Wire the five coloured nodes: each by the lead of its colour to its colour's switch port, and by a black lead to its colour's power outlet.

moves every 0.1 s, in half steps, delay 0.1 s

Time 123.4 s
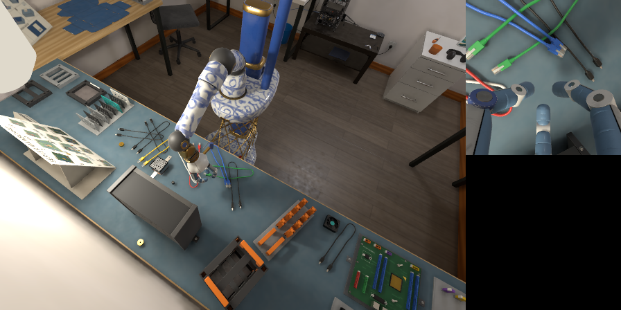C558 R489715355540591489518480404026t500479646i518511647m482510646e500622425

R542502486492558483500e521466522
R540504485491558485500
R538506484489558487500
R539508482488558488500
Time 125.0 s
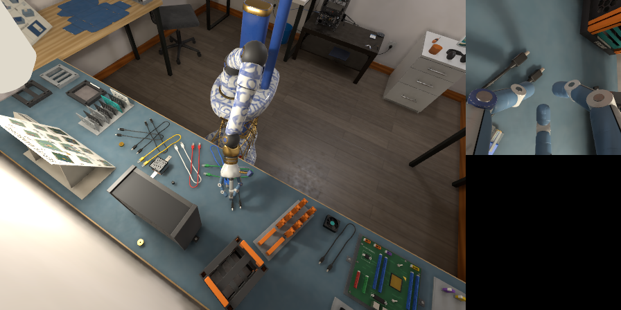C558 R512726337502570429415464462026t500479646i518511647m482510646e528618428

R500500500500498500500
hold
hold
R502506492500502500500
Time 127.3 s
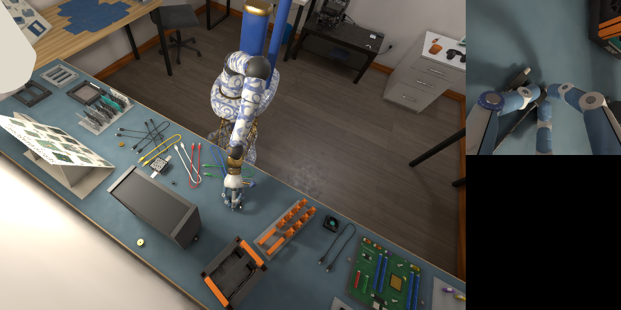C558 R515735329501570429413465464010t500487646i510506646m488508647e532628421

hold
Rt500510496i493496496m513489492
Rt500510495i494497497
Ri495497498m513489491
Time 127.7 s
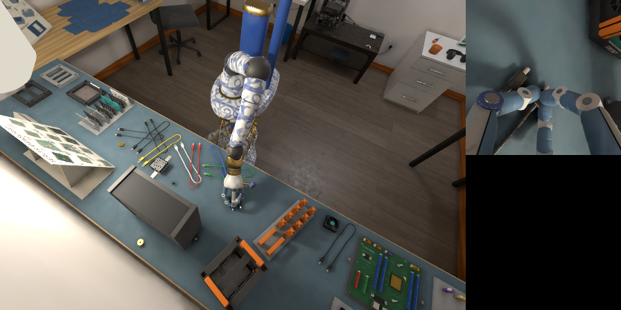C558 R515735329501570428413465464004t500488645i503502641m490508646e532628421

hold
R497504501502500501500
hold
Rm512488491
R497502493
R494498482
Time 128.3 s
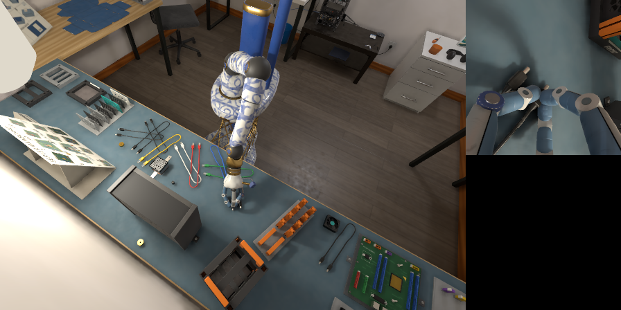C558 R515735329501570429414465464003t500488645i503502641m490508646e532628421

R490494466
R488488450t500509496i499499500m510488492
R487482433t500507497i502500501m508489494
R484478420
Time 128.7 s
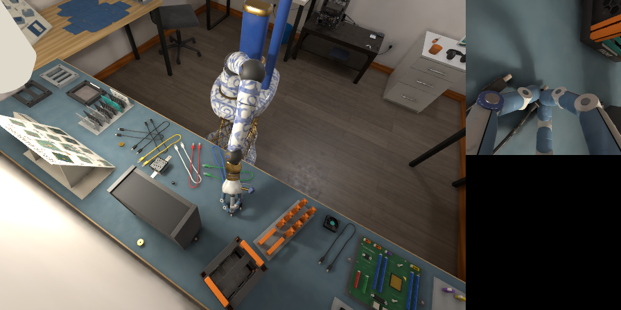C558 R513733321501571429414465464004t500487645i503502642m490508646e527629419

R481464416t500508496i501500501
R481440423t500510495i498499499m510488492
R484414446t500511494i496498498m511487491e397508507
R490396470t500510495i498499499m510488492e432484519
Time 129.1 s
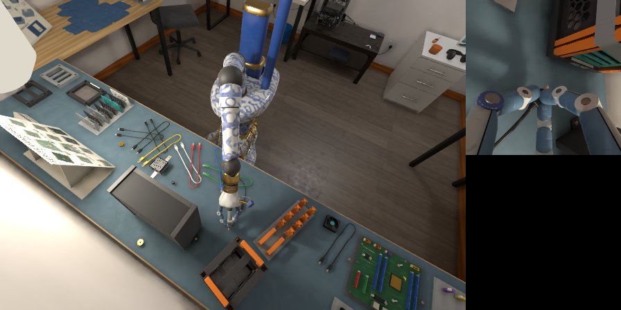C558 R509722303500571429414464465004t500487645i504502642m489507646e502635416

R501390491499498497500t500509495i501500500m508489493e460466527
R503388499t500508496i501500501m507489494e473460528
R502390504t500509496i499499500m509488493e479460530
R502392504t500510495i498498499m511487492e485464528
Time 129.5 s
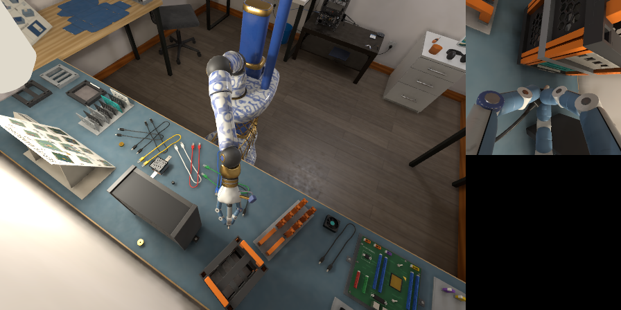C558 R509698303500570429414464464005t500487645i504502643m489507646e496627422

R501392506t500512494i496497497m512486490e489468526
R501392506e493472524
R501392506e497474520
R501390506t500508496i503501502m508489494e501478517
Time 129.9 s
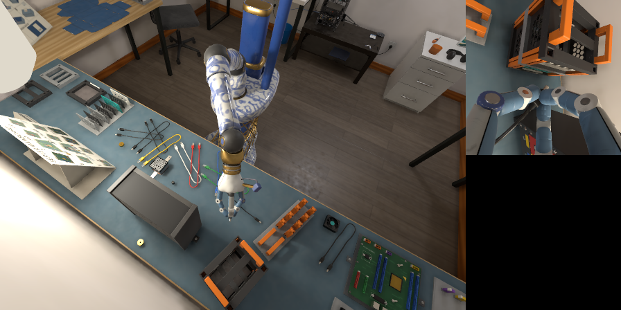C558 R509675304500570429414464464004t500487645i503501642m489507646e494620427

R500392507e506482513
R499392506500498500500t500509495e510486511
R500394507
R501398506i500501500
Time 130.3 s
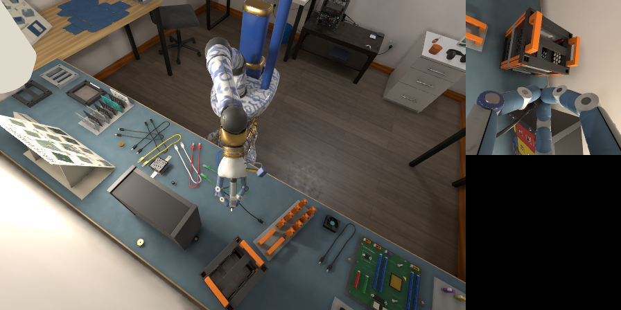C558 R509653305501570429414464464006t500487645i506502644m489507646e496617430

R501408506i499500499m509488493
R500418504t500511495i497498498m510487492
R500434504t500512494i495497497m511486491
R499450502t500509495i501500500m508489493
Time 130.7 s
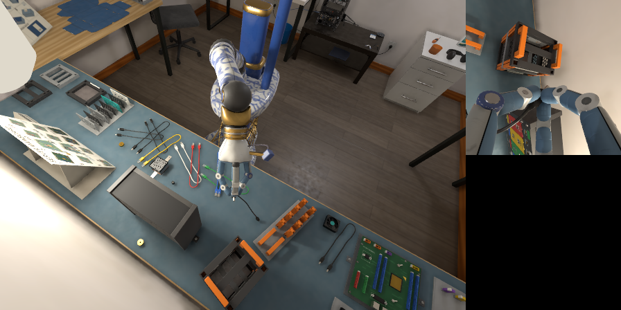C558 R509636307501570429414464464005t500487645i505502643m489507646e500618428

R499462502
R500464500
R501472503
Ri499500500m509488493
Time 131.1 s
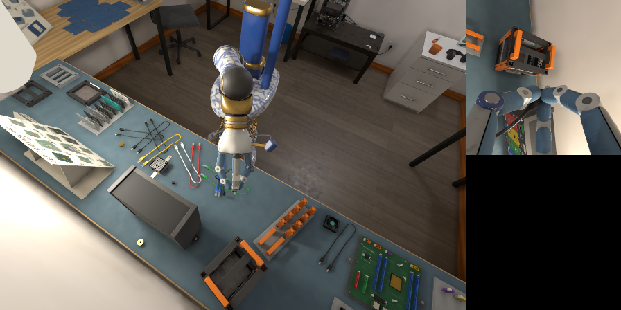C558 R509628307501570429414465464006t500488645i506502643m489507646e507623423

Rt500508497i496499498m508490495
Rt500505498i501502501m505493497
hold
Rt499507497i501500501m507492496
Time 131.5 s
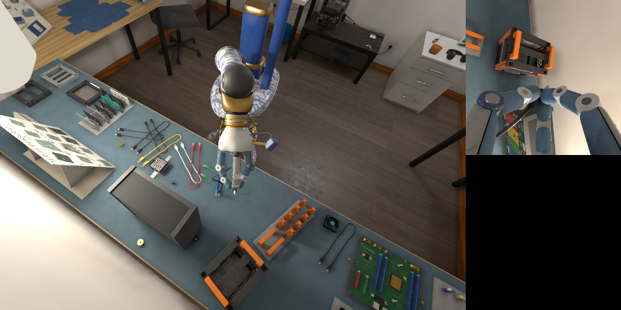C558 R509627307500570429414464464006t500487646i505503643m488507646e507623423

Rt500505497i499499499m506493496
hold
hold
Ri502501501m505493496
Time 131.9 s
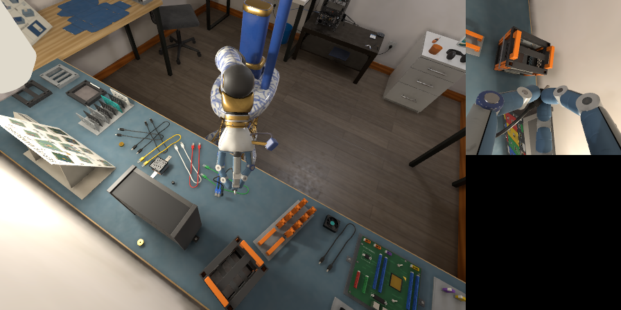C558 R509627307500570429414464464006t500487645i505503643m489507646e507623423

hold
Ri499500500
hold
hold
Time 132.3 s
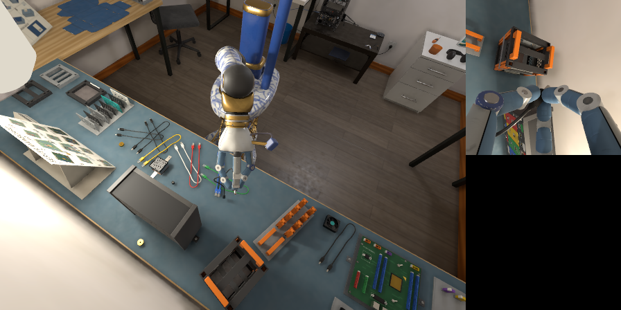C558 R509627307500570429414464464006t500487645i505503643m489507646e507623423

Ri501501501
hold
hold
hold
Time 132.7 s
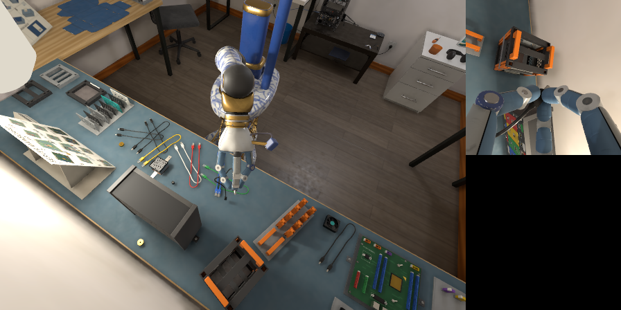C558 R509627307500570429414464464007t500487645i506504644m489507646e507623423

Ri499499499
hold
hold
Ri501500501m504493497
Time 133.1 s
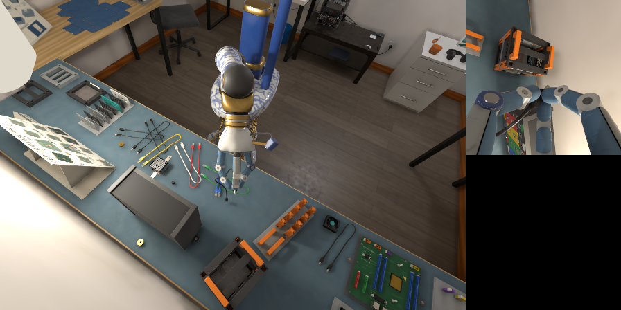C558 R509627307500570429414464464006t500487645i506503643m489507646e507623423

hold
hold
R489496507500504500500i498499499m505493497
R473494517500510500500
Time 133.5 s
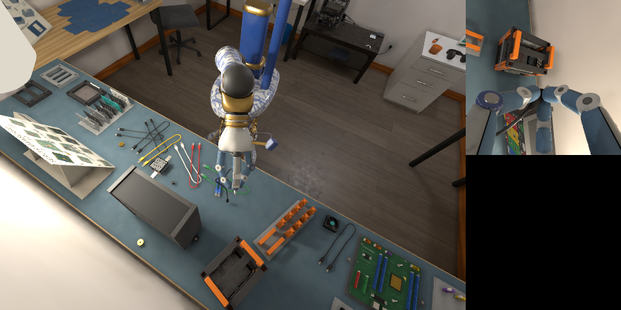C558 R508627307500570429413464465007t500487645i506503644m488507646e506622424

R456490529500518500500i500500499
R441490539500524500500t500507497i499500499m506492495
R422490551500530500500t500508496i497499498m508491494
R407490560500536500500t500509495i494497496m509490493
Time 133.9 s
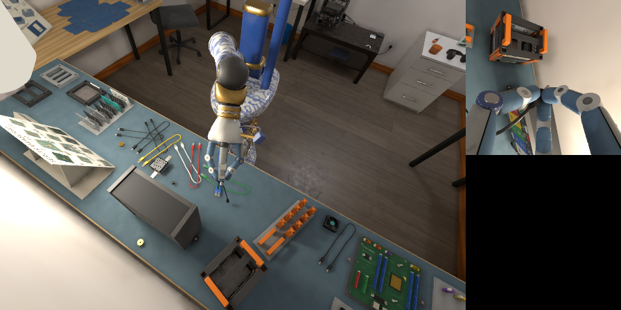C558 R496626315488570429409464480006t500487645i505503643m489507646e498611435

R397494568500540500500t500510495i494496496m510489493e483448567
R394502569503542499500t499511494i494496496m511488491e494458564
R399516565503538499500t499512494m512487491
R412532556502532501500t499512494
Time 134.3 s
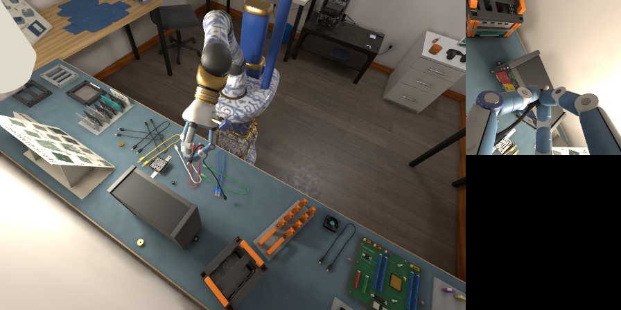C558 R474626329469570435407465507003t500487645i503501641m489507646e495602449

R431550544502524501500t499512494i496497498
R449564534502518501500
R461584525500514500500t499510495i500499500m510488493
R468604522500510500500t499508496i503501501m508490494
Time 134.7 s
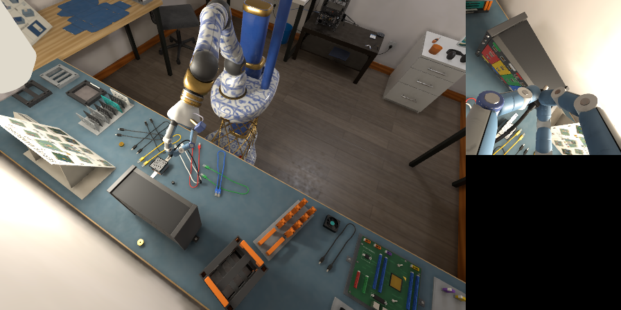C558 R461640337460570440409464520003t500487645i502501642m489507646e494598455

R472624523500506500500t499509496
R476632523502504501500t499510495i500499500m510488493
R477636526502504501500t499511494i497498499m511488492
R475634529t499512493i495497497m512487490
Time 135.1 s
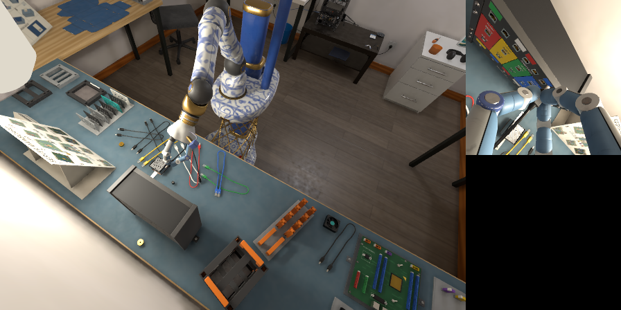C558 R456667342458570442410464523004t500487645i504502642m489507646e493599455

R468630537t499512493i496497497
R461626541500500500500t499512494i497497498m512486491e512514470
R457612539499500502500t499512494e517518461
R457596535e498522466
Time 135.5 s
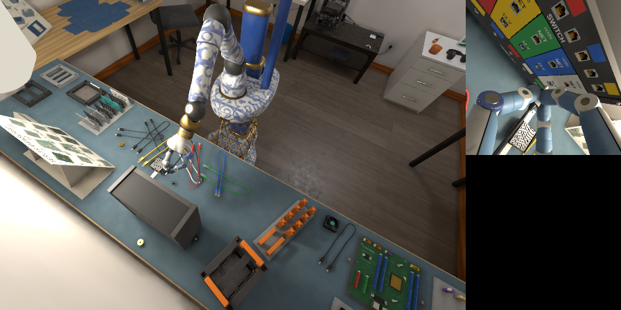C558 R448693350458569442410464523003t500488645i503501642m489507646e495602448

R457584528t499511495i500499500m511487492e461528476
R456576515t499509496i504501502m508489494
R462560498498500499500t499509495
R468548487t499509495
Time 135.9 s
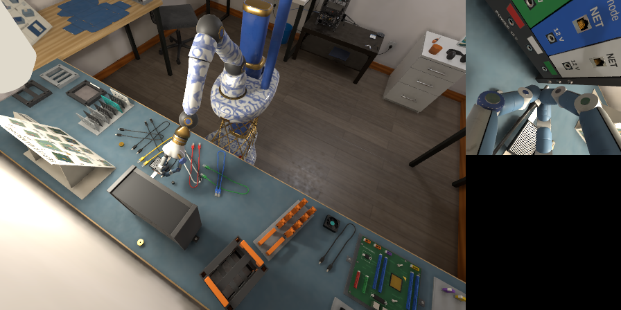C558 R439710354458570442409464523005t500488645i505502643m489507646e485609444

R475534483t499510495i495498497m510489493
R481524481t500506498i498500499m506492496
R491512488t500505498i500501500m505493496
Rt500506497m506491496
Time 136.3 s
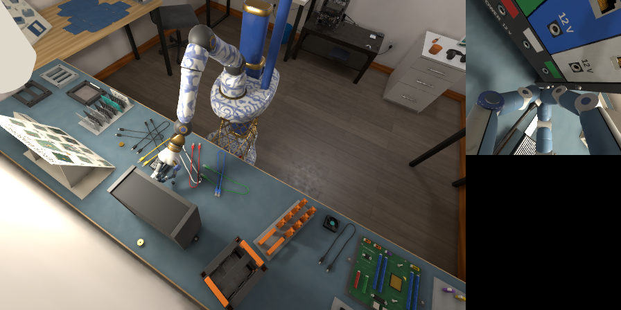C558 R435716350458570442409464523005t500487646i504502642m489508646e480614441

Rt500505497m505493496
hold
hold
hold
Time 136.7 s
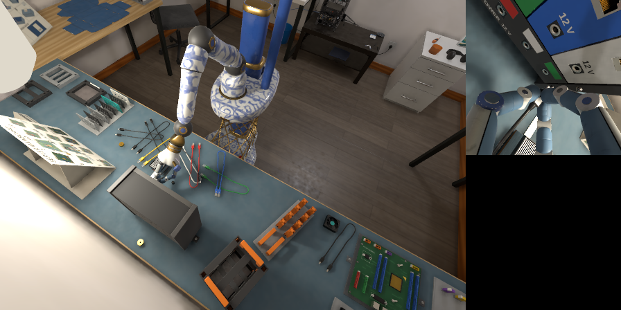C558 R435716350458570442409464523006t500487645i505502643m489508646e480614440

R497506493503500499500
R495512485
R495516481504498498500
R495516485
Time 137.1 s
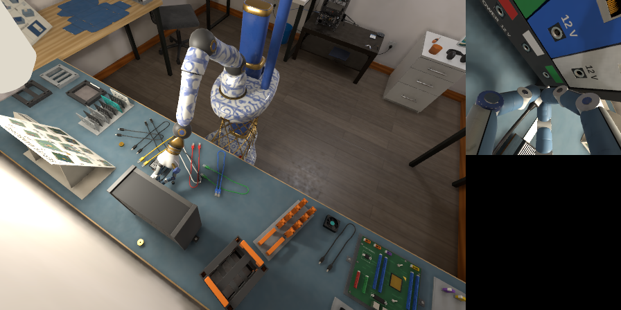C558 R435718348459571443409465522006t500487645i505502643m489508646e482616437

R496514488503498499500
R496510488503498499500
R497508489
R499506490
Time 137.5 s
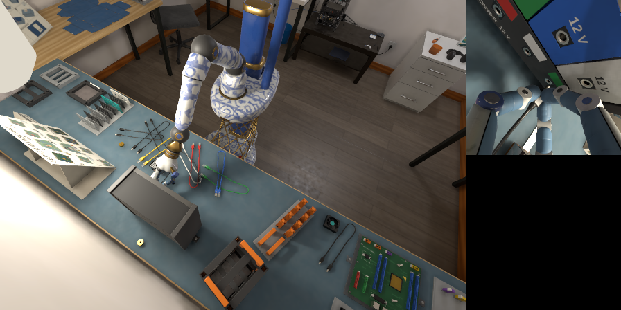C558 R434720345460573444408465520006t500487645i505502643m489508646e483619433

hold
R498500499
hold
hold
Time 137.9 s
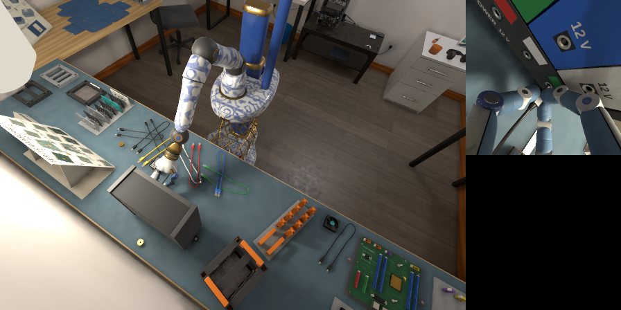C558 R434721345460573444408465520006t500487645i505502643m489508646e483620433

hold
R500500500501500498500
hold
R501500498
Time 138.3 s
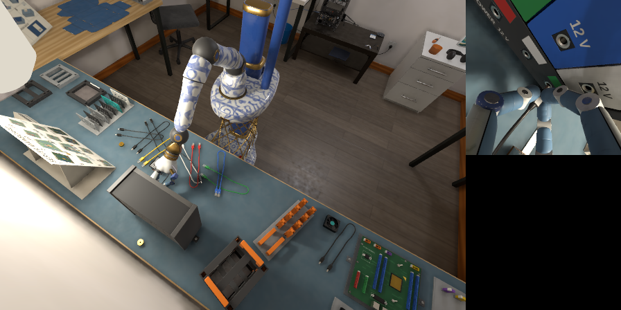C558 R434721344461573444408466520006t500487645i505502643m489508646e485620432

R497500498
R498500496
R499500494
R496500495
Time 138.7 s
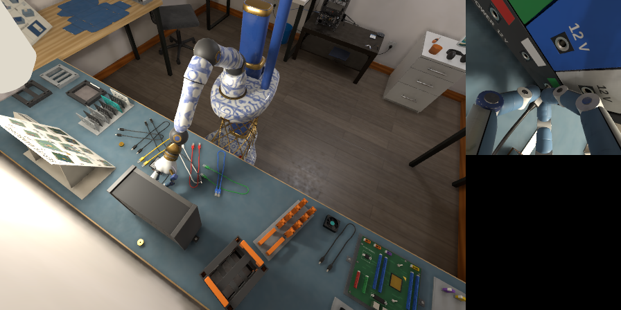C558 R433721344461573444408466520006t500487645i505502643m489508646e486620431

R495502492500498500500
R495502492t500507497i498499499m506492496
R494502491t500508496m507491495
R492504490t500509496i498498499m509490494
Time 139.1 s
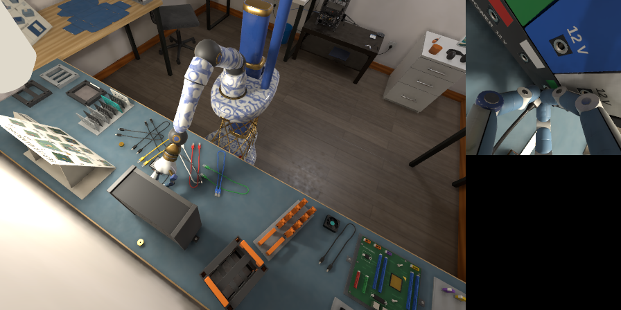C558 R433721343461573444408466519005t500487645i503502642m488507646e486621430

Rt499510495i497498498m511490493
R494506491t499512494i497497498m514490492
Rt499513493m515490491
Rt499513493
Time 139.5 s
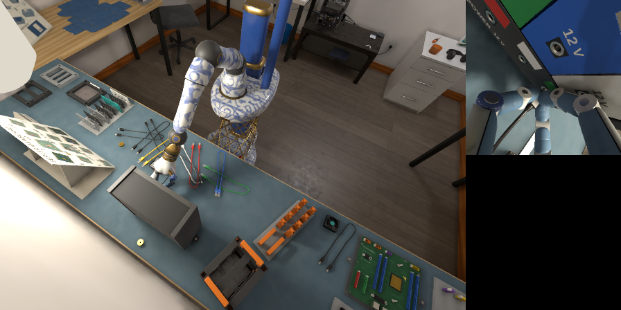C558 R433720343461573444408466519003t500487645i501501641m487506646e487621430

Rt499513493
Rt499510495i499498499m512492493
R498504496t500504498i500499499m505497497
R500500500t500499500i501500500m499500500
R501500503t500499500i502501500m499500500
R502504508t500498500i503502501m499501500
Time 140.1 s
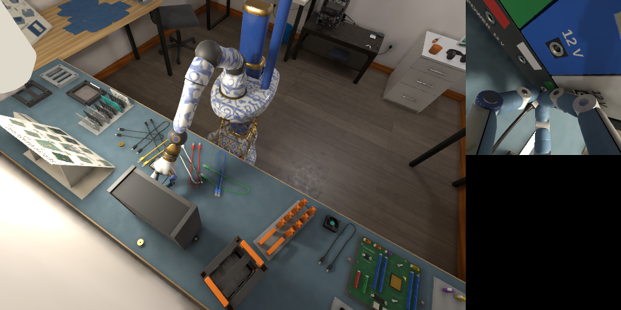C558 R433720343461573444408466519005t500485645i501500640m486506646e486621430

R506526518t500498500i504502501m498501500e436508529
R505516515492498505500t500497500i504502501m497501500e384518560
R501496510485496509500m498501500e386520568
R501486506479496511500i500501500e418520553
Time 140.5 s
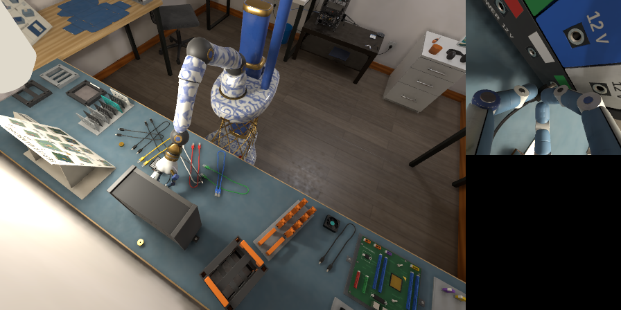C558 R434723345460570442409464520012t500482646i506503642m484508646e469623440

R506500509478494512500e435530537
R509512512473494517500i506504502e431546533
R505510510478494512500i508505503m500501500
R505502503487496506500t500499501i509505504
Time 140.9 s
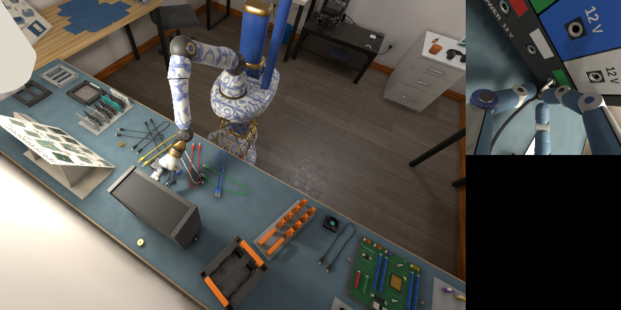C558 R435723347456556430412458523016t500482646i509505643m483508646e457630447

hold
Ri503501502
Rt500504500i497498501m504499500
Rt500505500
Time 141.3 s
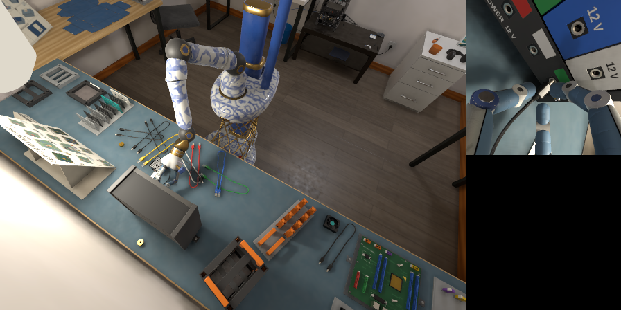C558 R435723347456553428412458523021t500481646i515509646m483509646e456631447

Rt500505500i495498500m504498500
Rt500505500i495497500m504498500
Rt500505500i495497500m504498500
Rt500501500i495497500m504498500
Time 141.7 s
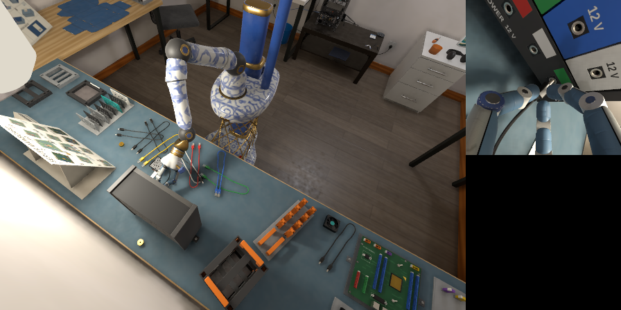C558 R435723347456553428412458523010t500487647i510506647m488507647e456631447

Rt500499500i495497500m499500500
Rt500505498i494497497m505496497
Rt500508497i494497495m507495496
Ri495497496
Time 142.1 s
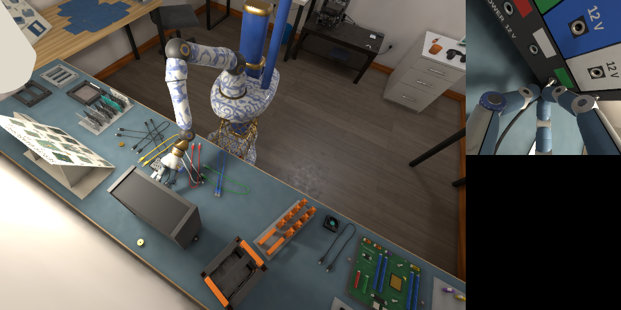C558 R435723347456553428412458523003t500488647i504502646m489507646e456631447

hold
Rm507496497
Rt500506497i495497497m508495496
Rt500507497i494496496m509495495
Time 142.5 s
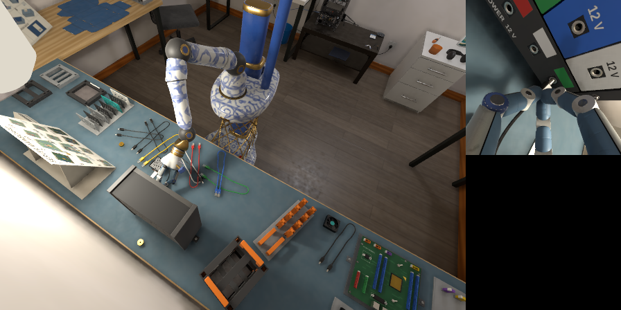C558 R435723347456553428412458523001t500490646i503502645m490505646e456631447

Rt500508496i493495495m510495494
Rt500508496i492495495m511494494
R499496497t500508495i491494494m512494493
R498492496t500509495i490494493m513493492
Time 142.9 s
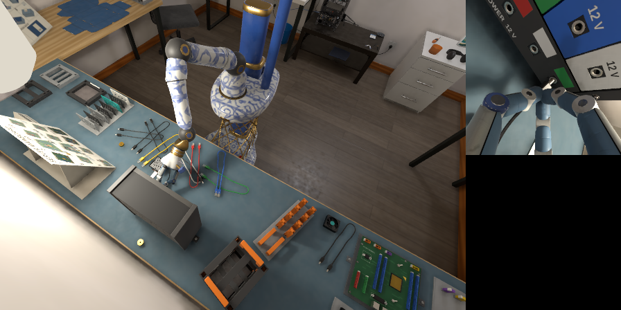C558 R435723347456553428412458523000t500491646i503503645m491505646e456631447

R497492493t500499501i502500502m500501501
R494496491t500505498i495496497m508496496
R493498489t500507497i494495496m509496495
R495502490t500508496i492495494m510495494
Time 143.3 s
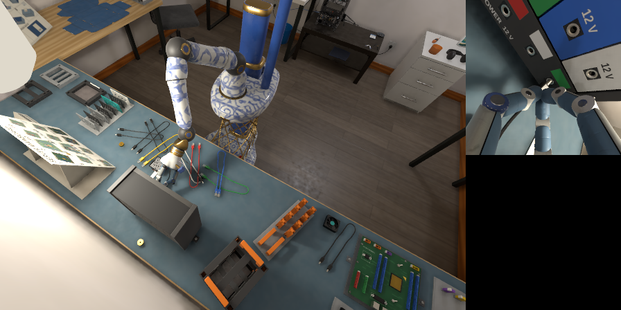C558 R434722346456553428412458523000t500490646i503503645m490505646e456630447

R496500491t500509495i491494494m511494493
R495502490t500510495i491494494m512493493
R495502490t500511494i490493493m513493492
R494502491i489493492m514492491
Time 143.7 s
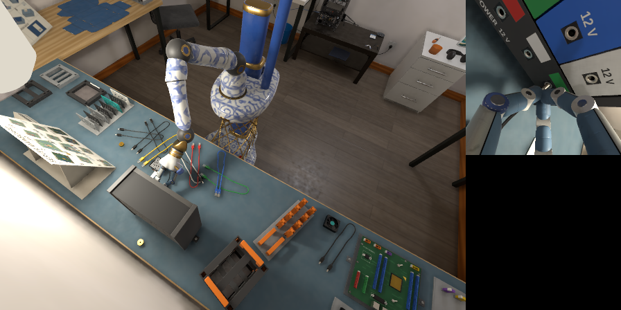C558 R434723345456553428412458523000t500491646i503502645m491505646e457631446

Rt500512493i488492491m515491490
R496500495t500513492i487492490m516491489
Rt500514492i486491489m517490488
hold
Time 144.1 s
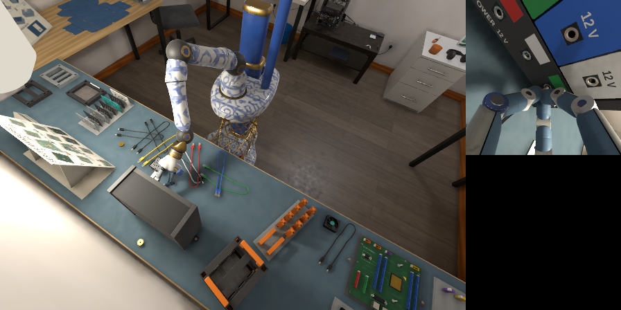C558 R433723344456553428412458523000t500491646i502502644m491506646e457631446

Rt500515491i485490488m518489487
Rt500516491i484490487m519488486
hold
hold
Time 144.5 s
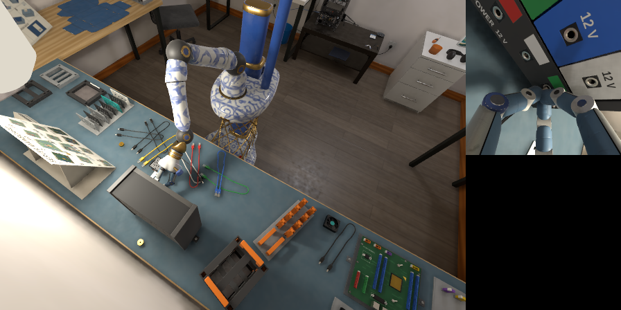C558 R433723344456553428412458523000t500491646i502502644m492506646e457631446

hold
hold
hold
hold
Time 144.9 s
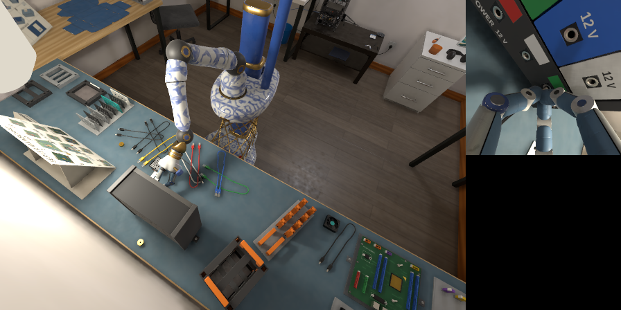C558 R433723344456553428412458523000t500491646i502501644m492506645e457631446

hold
hold
hold
hold
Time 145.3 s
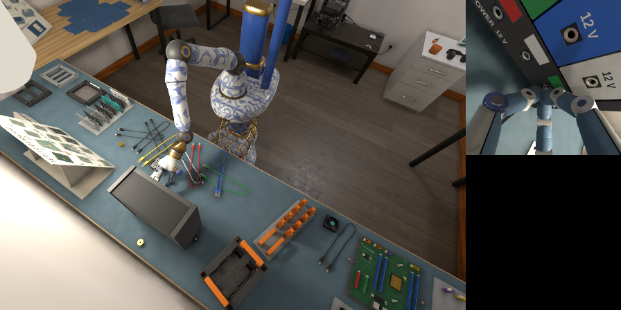C558 R433723344456553428412458523000t500491646i502501644m492506645e457631446

hold
hold
hold
hold
hold
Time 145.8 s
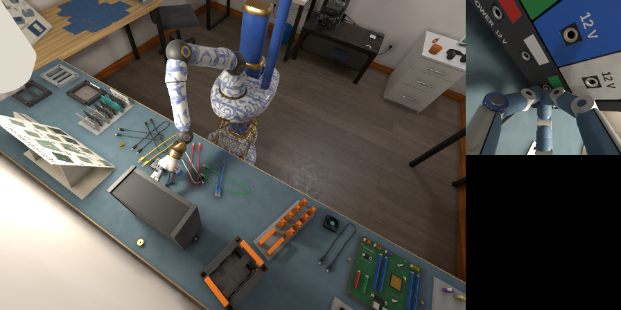C558 R433723344456553428412458523000t500491646i502501644m492506645e457632446

hold
hold
hold
hold
